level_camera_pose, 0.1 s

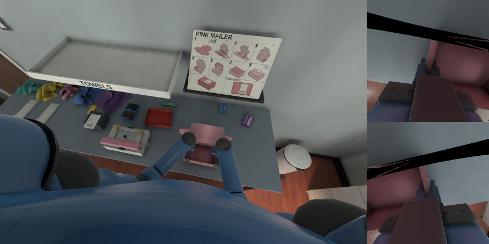R 224 872 258, 10 99 6, 98 -8 -19, 14. L 15 874 298, -6 99 10, 98 8 -19, 14. Base. Head 10 60. Camera 918, 0 86 50, 100 0 0
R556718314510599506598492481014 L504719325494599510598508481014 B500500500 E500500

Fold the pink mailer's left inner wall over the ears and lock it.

R556719314512599505598489482008 L503724325491599510598511481004
